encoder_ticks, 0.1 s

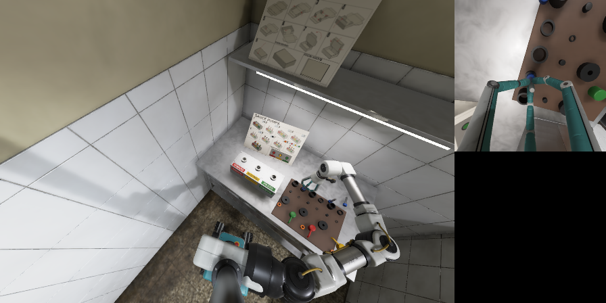R joints 70 61 -77 78 -99 84 48, 558 -397 71, 0 0 -100, -85 52 0, 6, tips 0 -6 199, 9 6 199, -10 6 199. Torso joints 436. Base. Camera 48 10 1097, 51 17 -85, 31 -95 -1
2850,2741,1175,2934,922,3003,2595,6,0,-6,199,9,6,199,-10,6,199,436,0,0,2048

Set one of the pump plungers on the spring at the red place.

2886,2742,1188,2959,929,3055,2615,3,0,6,195,-8,-4,192,7,-4,191,436,0,0,2048
